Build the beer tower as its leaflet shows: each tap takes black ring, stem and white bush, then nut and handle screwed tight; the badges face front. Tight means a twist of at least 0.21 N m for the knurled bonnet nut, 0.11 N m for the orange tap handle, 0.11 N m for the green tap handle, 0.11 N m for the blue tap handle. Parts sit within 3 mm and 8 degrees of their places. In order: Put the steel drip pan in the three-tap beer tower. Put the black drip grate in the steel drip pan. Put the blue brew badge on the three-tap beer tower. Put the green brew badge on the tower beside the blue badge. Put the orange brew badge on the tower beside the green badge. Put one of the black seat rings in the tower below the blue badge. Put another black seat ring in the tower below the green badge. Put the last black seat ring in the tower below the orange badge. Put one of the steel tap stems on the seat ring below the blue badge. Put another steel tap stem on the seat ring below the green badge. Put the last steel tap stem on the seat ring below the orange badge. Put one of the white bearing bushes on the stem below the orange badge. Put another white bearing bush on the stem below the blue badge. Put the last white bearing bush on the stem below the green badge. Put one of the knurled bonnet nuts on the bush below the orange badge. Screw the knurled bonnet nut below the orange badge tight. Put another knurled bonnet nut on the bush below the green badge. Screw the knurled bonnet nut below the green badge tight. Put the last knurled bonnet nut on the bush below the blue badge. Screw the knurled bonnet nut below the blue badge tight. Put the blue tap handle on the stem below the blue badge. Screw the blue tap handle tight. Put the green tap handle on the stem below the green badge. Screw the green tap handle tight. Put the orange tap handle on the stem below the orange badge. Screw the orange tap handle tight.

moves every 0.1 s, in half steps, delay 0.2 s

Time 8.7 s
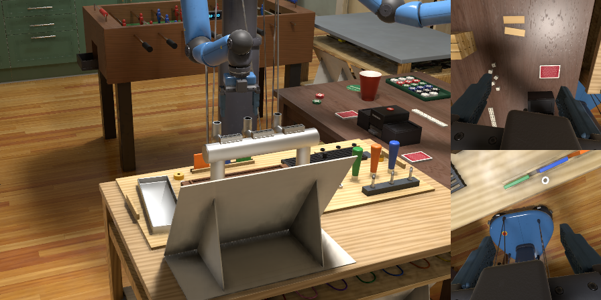C524 R511672702500600500401500484094e478637771 L705647721500600500401500484094e639599764

hold
L488498502494496499500
L467494508485490497500
L450492515477484494500
L438488519472480493500
L431486522470476491500
L425486524466476490500
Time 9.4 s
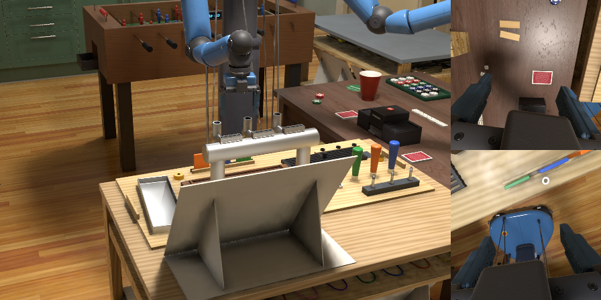C524 R511672702500600500401500483094e478637771 L695645723505599485404501473094e629614773

L423486524465476488500
L425484524467474486500
L427484523467474486500
L425484526467474484500
L426484527468474479500
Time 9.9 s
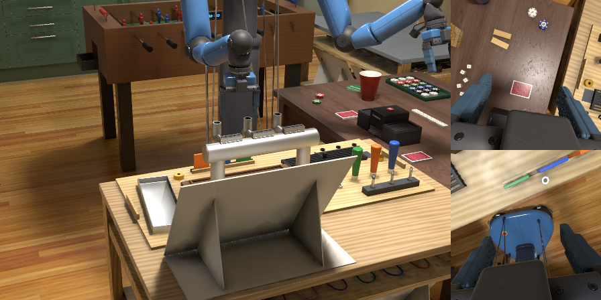C524 R511672702500600500401500483094e478637771 L675641730524587458413501451094e604633789

L426482527470474479500
L432482526472476479500
L445484522478482482500
L464490515485488486500
L485496505
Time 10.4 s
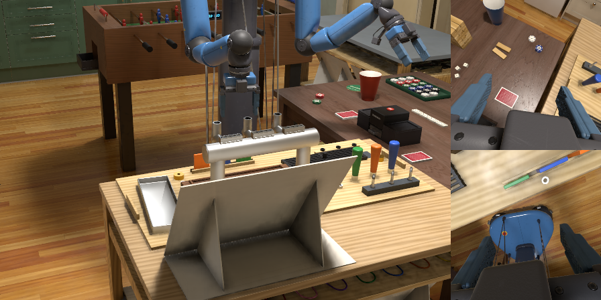C524 R511672702500600500401500483094e478637771 L656636737550568446426500432094e572639808

L498500500
hold
hold
B501498500
B507490500
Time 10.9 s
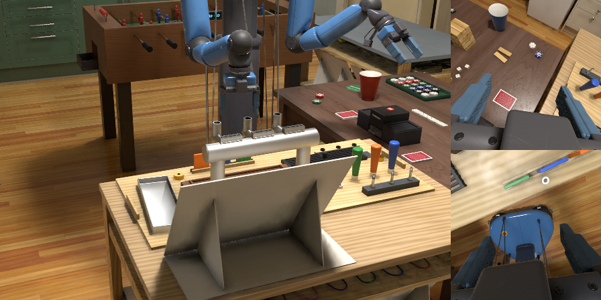C524 R511672702500600500401500483094e478637771 L655636738553564445428500431094e568639811

B515478500
B523467500
B529459500
B532455501
B531455501
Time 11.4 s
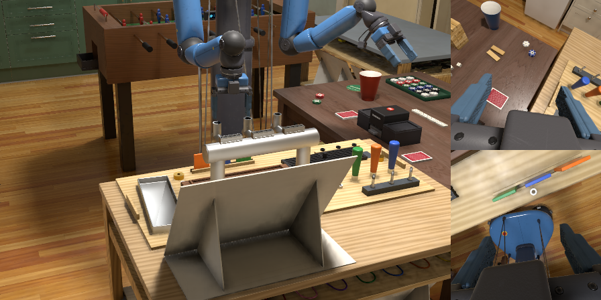C524 R500671692500600500401500483094e466637759 L643636728553564445428500431094e557639800

B528460500
B522469500
B514481501
B505493501
hold
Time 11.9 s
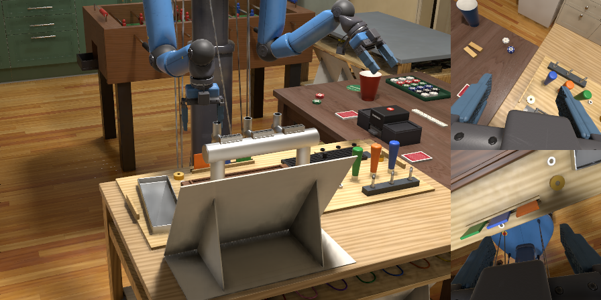C524 R482672674501600500401501483094e449637743 L625635710554564446428501430094e540639784

hold
hold
hold
hold
hold
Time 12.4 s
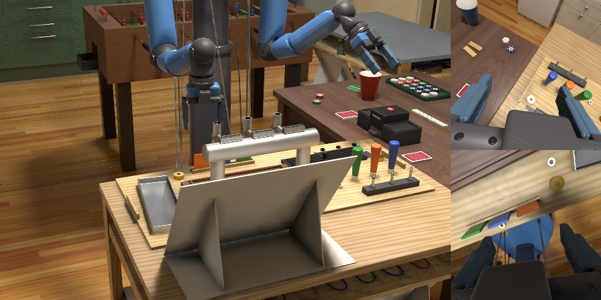C524 R484672675500600500401500483094e450637743 L627636711553564445428500430094e540639784

hold
L503500504
hold
R497502496500500500460
R488514476500498500460
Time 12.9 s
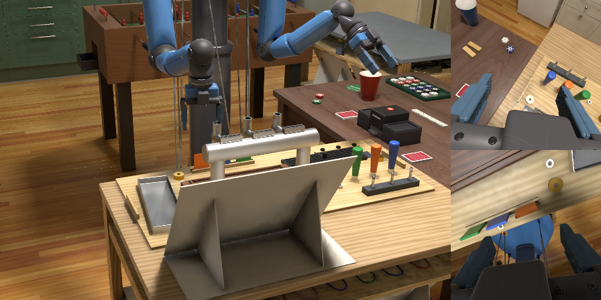C524 R483672674500600500401500483094e449637743 L626636711553564445428500430094e540639784

R479528451500496500460
R472540432500496500500
R468546420500496500500
R465548415498494500460
R463548415498494500464
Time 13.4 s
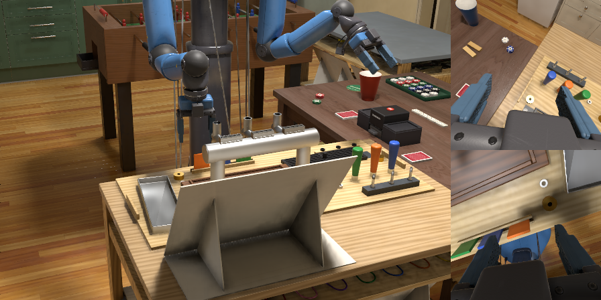C524 R477680661500600501402500480066e450635734 L626636711553564445428500430094e540639784

R463548415498494500500
R465548417498494500500
R469542426498496500500
R473534440498496500500
R482524455
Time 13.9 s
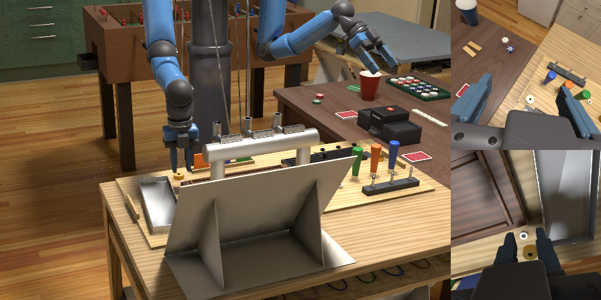C524 R467694638500600501403500475030e450627715 L626636711553564445428500430094e540639784

R489514472
R496506487
R497500496
hold
hold
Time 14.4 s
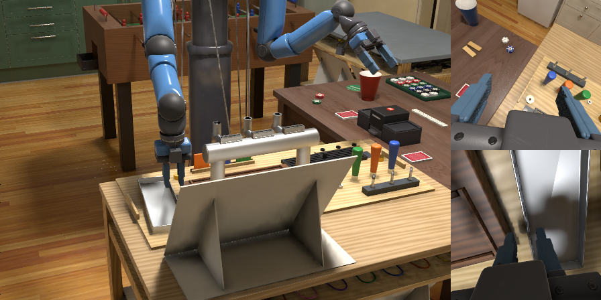C524 R464698631500600500403500474030e450622708 L626636711553565445428500430094e540639784

R498508500
R496518503
R496520503
R498518500
R500516500500498498500
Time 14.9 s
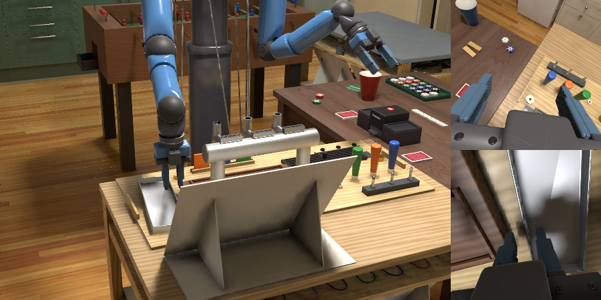C524 R464701632500600500403500474030e450622708 L626636711553565445428500430094e540639784

R500516500
hold
R500502500
hold
hold
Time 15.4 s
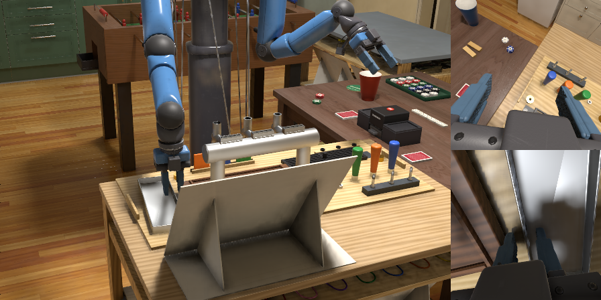C524 R464704632501600500404501473030e450621706 L626636711553564445428500430094e540639784

R500500500500500500470
hold
R500498500
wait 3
R500496500
R500480500
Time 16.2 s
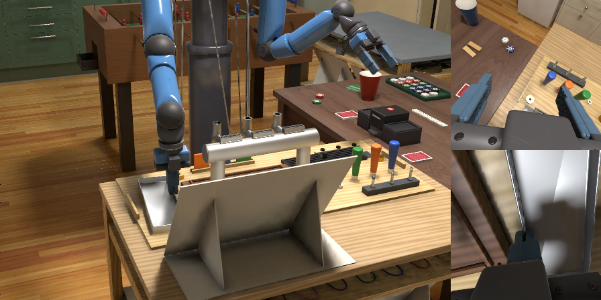C524 R464704632501600500404501473003e450621707 L626636711553564445428500430094e540639784

R499462504500498500500
R497456527498488502500
R494456556498476502500
R493454576500468500500
R497452584500462500500
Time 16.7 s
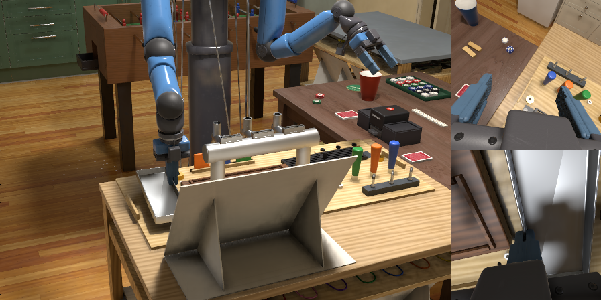C524 R463695637500600500407500464003e449627716 L626636710553565445428500430094e540639784

R513456583500454500500
R534462575500446500500
R556470563500442500500
R574478552500440502500
R584488540500440500500
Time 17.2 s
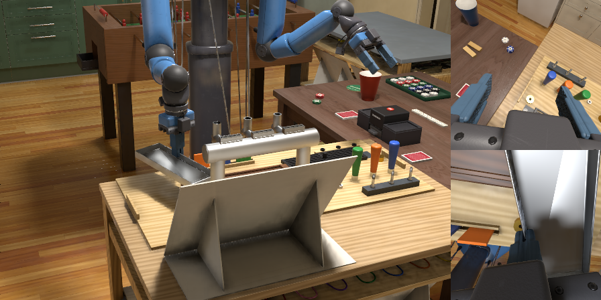C524 R469684658501600500432500427003e448635735 L626635711553564445428500430094e540639784

R588494529500440500500
R582500514500440498500
R571508498500440498500
R557520476498440498500
R543528458498442498500
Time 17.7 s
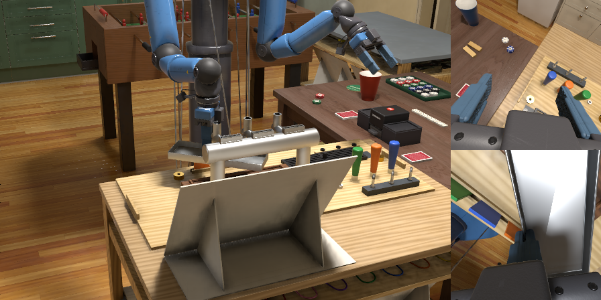C524 R492685664500600501489501401003e454634734 L626636711553564445428500430094e540639784

R529530446498448498500
R518530444498456498500
R510524454498466498500
R506516466498476498500
R502508479498486498500
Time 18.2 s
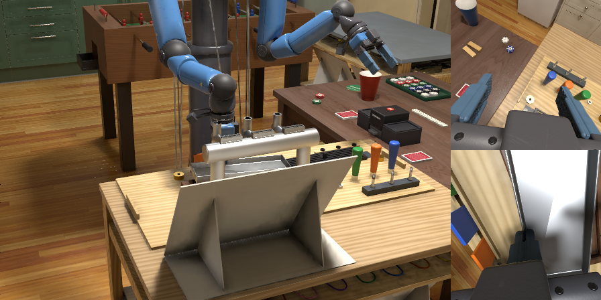C524 R499692651500600501530501404003e461628722 L626636710553565445428500430094e540639784

R502504487500492498500
R501500494500496500500
hold
hold
R500500500500500498500
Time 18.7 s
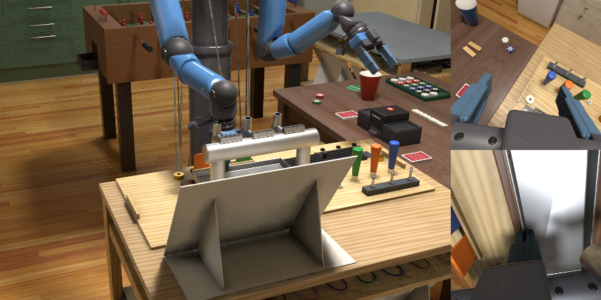C524 R499694648499600500537501407003e463626718 L626636711553565445428500430094e540639784

R500502498
R501502496498498498500
R502504498
R500508500500500498500
R500508500
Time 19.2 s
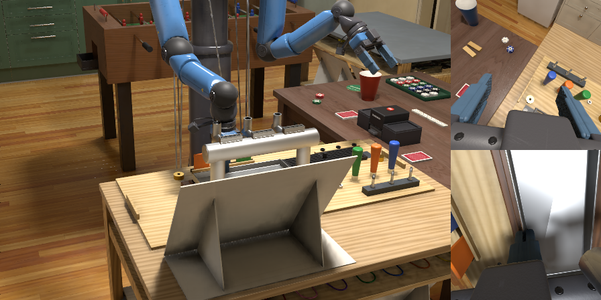C524 R499695647500600500538500407003e463626718 L626636711553565445428500430094e540639784

R500506500
hold
R500500500
hold
hold
R500500500500500500513 L500500500500500500460
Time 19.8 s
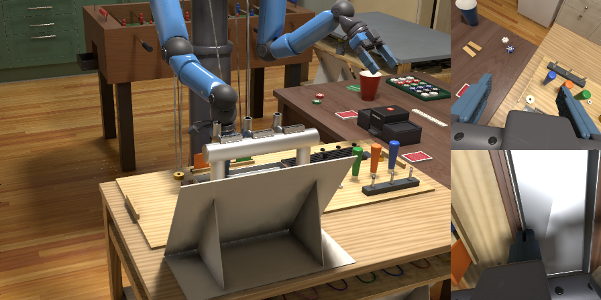C524 R499697647500600500538500407003e463625718 L626636711553564445428500430094e540639784

L500500500500500500460
L500500500500500500460
L500500500500500500460
L500498500500500500460
L500498500500500500473
R500500502
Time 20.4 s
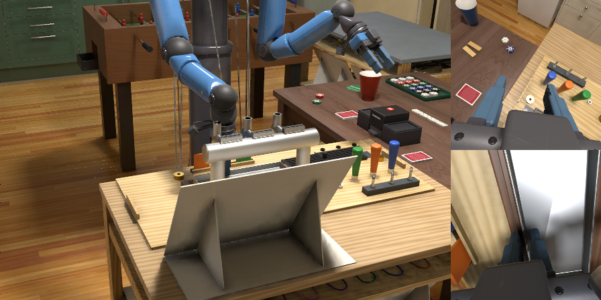C524 R499697647500600500538500407016e463625718 L626636711553565445428500430037e540639784

hold
R500498500 L498504498500502500500
R500484500 L484520493500510502500
R499470504 L469536487502518502500
R496464521502508498500 L474532488502516500500
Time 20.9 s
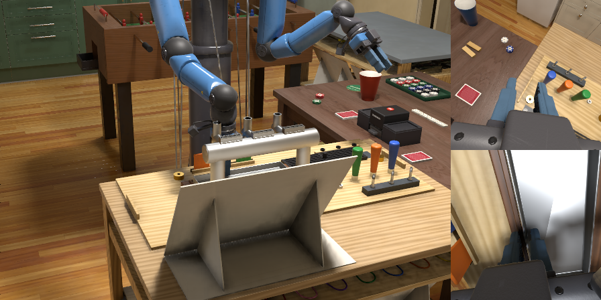C524 R499696647500600500538500407016e463626718 L625638710551565444426500433028e539639784

R495464538503516495500
R495478529
hold
L500500500
hold
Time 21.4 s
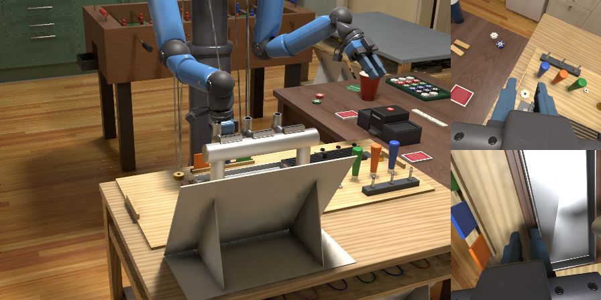C524 R498689653503600501531500405016e460629723 L621641708547565441421501438028e536638786

hold
hold
hold
R498498500 L498498500
hold
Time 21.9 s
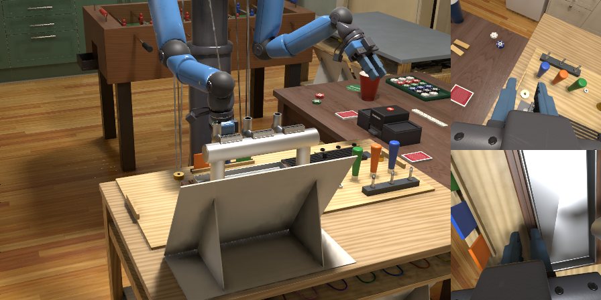C524 R498689653502600501531500405016e460629723 L621642708547565441421501438028e536638786

hold
hold
R489486520501512496500
R480474538503522491500
R483482531
